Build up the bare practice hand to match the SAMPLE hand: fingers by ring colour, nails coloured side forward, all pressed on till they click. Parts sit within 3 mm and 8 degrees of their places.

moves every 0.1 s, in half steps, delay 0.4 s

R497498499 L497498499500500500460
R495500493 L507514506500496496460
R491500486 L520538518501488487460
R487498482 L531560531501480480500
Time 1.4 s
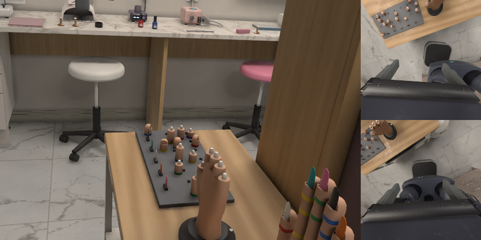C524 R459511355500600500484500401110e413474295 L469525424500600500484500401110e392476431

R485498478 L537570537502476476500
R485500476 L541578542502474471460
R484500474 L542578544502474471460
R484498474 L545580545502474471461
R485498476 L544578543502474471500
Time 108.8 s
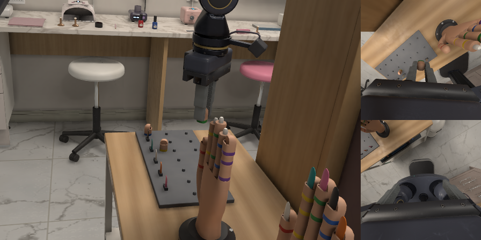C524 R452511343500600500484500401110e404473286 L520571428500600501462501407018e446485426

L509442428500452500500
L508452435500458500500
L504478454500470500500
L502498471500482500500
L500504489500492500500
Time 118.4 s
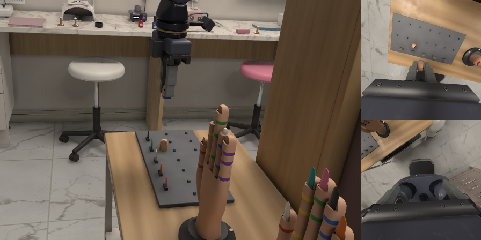C524 R452511343500600500484500401110e404473286 L503572456500600500524500403018e435482432

L531454407500566500500
L532458409500566500500
L532460409500566500500
L531462405500566500500
L532464404499566498500
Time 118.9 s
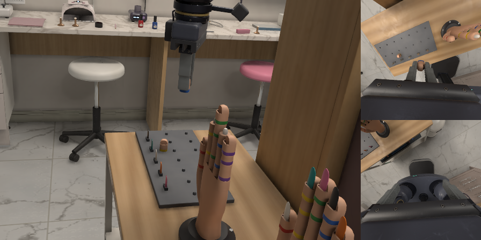C524 R452511343500600500484500401110e404473286 L512559432500600500463500407018e435481429

L532468404499566498500
L531474407500566500500
L528488417500558500500
L522504434500546500500
L512522459498528501500
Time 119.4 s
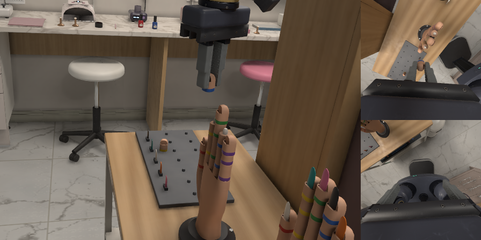C524 R452511343500600500484500401110e404473286 L521551409501600500419501442018e443483423

L503532486
L497522499499502498500
L496506501
hold
hold
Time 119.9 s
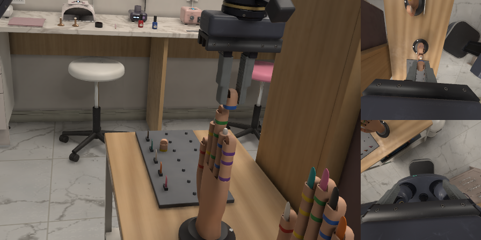C524 R452511343500600500484500401110e404473286 L526554395500600499403500474018e452486418

L498512501
L498526501501498502500
L498528501
L498522501
L498516501
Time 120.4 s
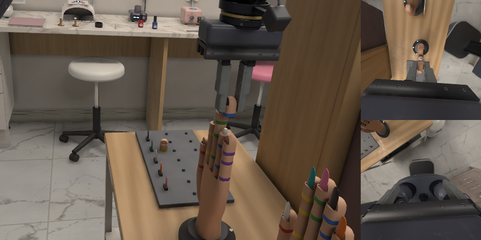C524 R452511343500600500484500401110e404473286 L526556395500600500403500474018e451486418

L497514499
L498516501
L498520501
L498526501
L498528501
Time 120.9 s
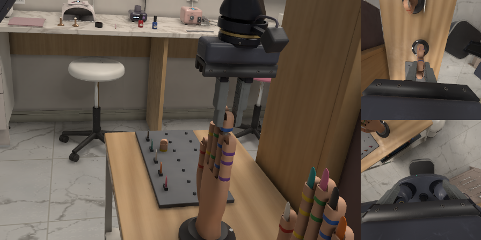C524 R452511343500600500484500401110e404473286 L526561395499600500404499474018e453487418

hold
hold
L498514501
L498506501
L498500501
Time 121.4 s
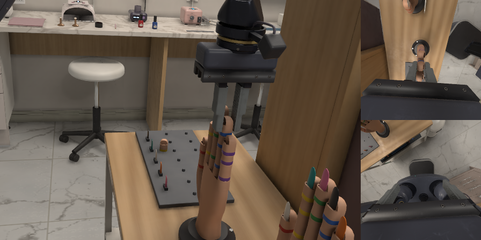C524 R452512343500600500484500401110e404473286 L526563395500600500404500473018e453488419

L498496501
L498494501
hold
hold
L497498499500500500500
hold
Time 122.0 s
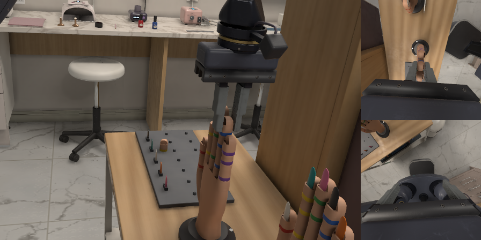C524 R452511343500600500484500401110e404474286 L526563395499600500404499474018e453488418

hold
hold
L497498499500500500510
L498498501500500500508
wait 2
L497488499
L497458499501500497500
L495440508501494497505
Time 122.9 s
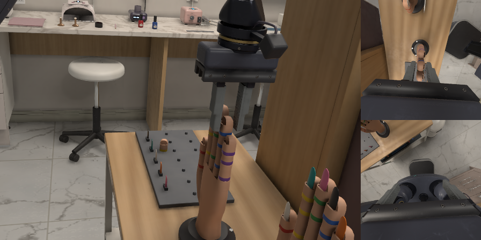C524 R452511343500600500484500401110e404473286 L526563395499600500404499473026e453488418

L488452530500478500500
L481478556500464500500
L474506578500452500500
L469528589500446500500
L469540593500444500500
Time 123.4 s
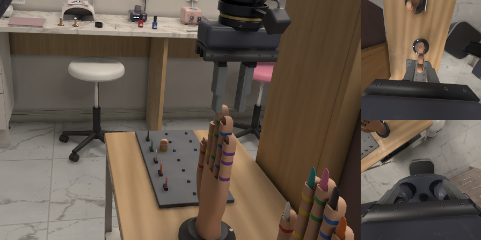C524 R452511343500600500484500401110e404473286 L525553398500600500406500467026e450486419

L469544589500444500500
L470548586500444500500
L471550588502446499500
L470552584502446499500
L469552582500446500500
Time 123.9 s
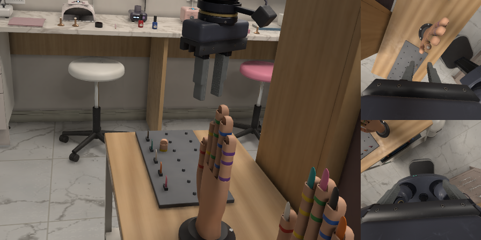C524 R452511343500600500484500401110e404473286 L518561421500600500433500426031e442483426

L471554581500446500500
L472558583502448499500
L473560581502462499500
L473562576500476500500
L474566574
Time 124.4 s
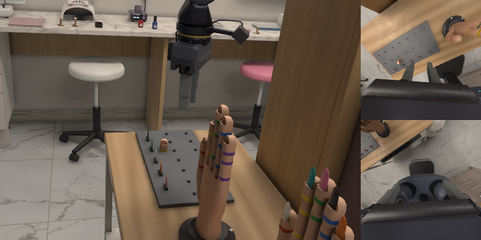C524 R452511343500600500484500401110e404473286 L510576445500600500480500402031e440484431

L477566569502498499500
L478568560
L483564545
L492552524
L496536508
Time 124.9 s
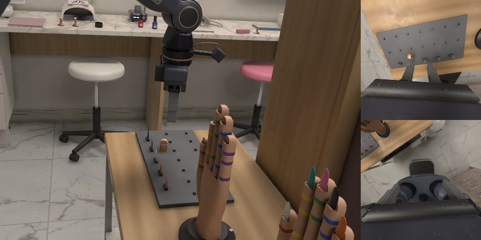C524 R452511343500600500484500401110e404473286 L503594466500600501500501400031e445490438

L496516501
hold
hold
hold
L499516496498502501500
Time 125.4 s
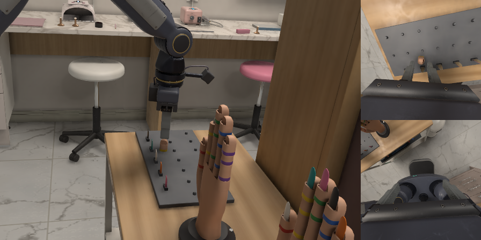C524 R452511343500600500484500401110e404473286 L501607472500600501500501400031e450496442

L499532496498504501500
L497534499
L497526499
L497516499
L499508498
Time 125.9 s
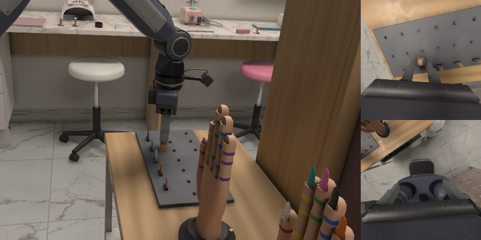C524 R452511343500600500484500401110e404473286 L501610472500600500498500400031e452498443

hold
hold
L497498499500500500469
hold
hold
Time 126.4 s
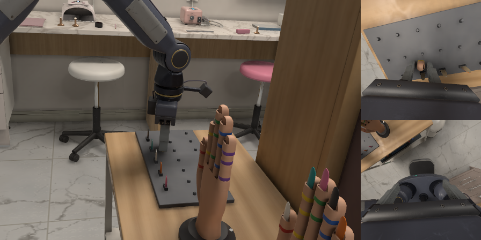C524 R452511343500600500484500401110e404473286 L501615472499600500498500400031e453500444

hold
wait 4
L501468487
L507440474
L512426453
L518426433
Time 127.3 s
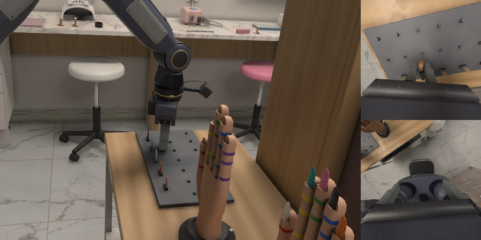C524 R452511343500600500484500401110e404473286 L501615472499600500498500400018e453500444

L521424426500502500500
L521426426500506500500
L522424423500526500500
L522426423500548500500
L524426421498558501500
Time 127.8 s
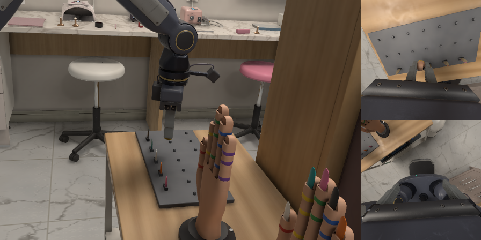C524 R452511343500600500484500401110e404473286 L505598461500600500498500400018e447490436

L524426421498560501500
L524428422500562500500
L524428422499560498500
L522430421500560500500
L522430421500560500500
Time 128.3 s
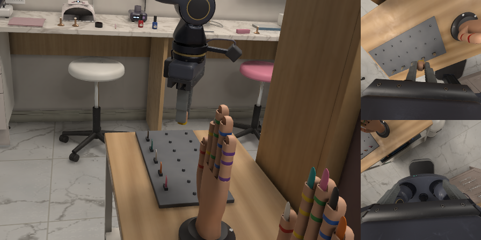C524 R452511343500600500484500401110e404473286 L511578440500600500463500407018e442484430

L525430418500560500500
L522436423500556500500
L519452431500550500500
L514474448498536501500
L508506471497520499500
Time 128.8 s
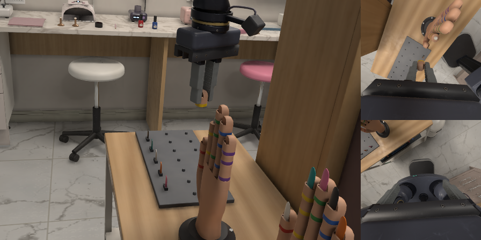C524 R452511343500600500484500401110e404473286 L518559419500600500418500443018e443483426

L501530491
L497524499
hold
hold
hold
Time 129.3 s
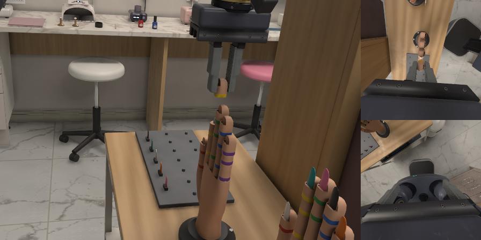C524 R452512343500600500484500401110e404473286 L523553406500600499404500474018e447485423

L496510501503500501500
L497524503
L496526501
L498522501
L497516499
